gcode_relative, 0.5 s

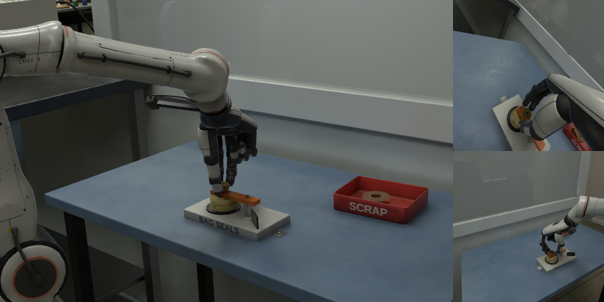R 518 -5 85, 1 -1 -100, 85 52 0, 34, tips 22 39 177, 34 94 178, 9 94 178, -14 57 93, -30 56 84. Base. Camera -379 -959 569, 66 69 -30, 71 -70 -5

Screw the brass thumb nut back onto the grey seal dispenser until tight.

G91 G1 X0.9 Y0.0 Z-0.3 A-0.2 B0.1 C34.2 S22.7
M100 (thumb) 0.1 5.9 0.0
M100 (index) 0.0 -6.0 0.0
M100 (middle) 0.0 -9.1 1.0
